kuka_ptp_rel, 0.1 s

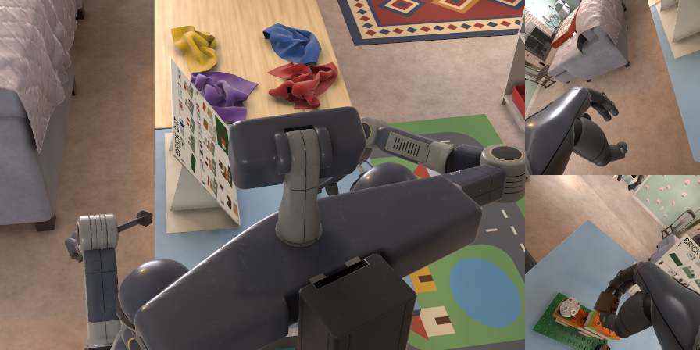R joints 84 84 -101 100 115 -59 -62, 402 -297 940, 0 0 -100, 40 92 0, 26, tips 15 26 124, 23 67 125, 5 66 125, -10 41 57, -21 40 52. L joints 39 30 -46 114 15 -98 17, 483 199 963, -1 0 -100, -100 0 1, 43, tips 15 -18 124, 24 -76 125, 6 -75 125, -10 -41 66, -21 -39 60. Torso joints 603. Base. Camera -592 418 2138, 65 -37 -66, -51 -86 -1

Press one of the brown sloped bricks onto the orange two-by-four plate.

R: PTP_REL {A1 -2.27, A2 -0.65, A3 0.29, A4 -4.78, A5 1.12, A6 -1.38, A7 -2.88}
R: GRIP(11.2)
L: PTP_REL {A1 0.06, A2 -0.11, A3 -0.04, A4 0.04, A5 -0.06, A6 0.06, A7 -0.05}
L: GRIP(43.5)
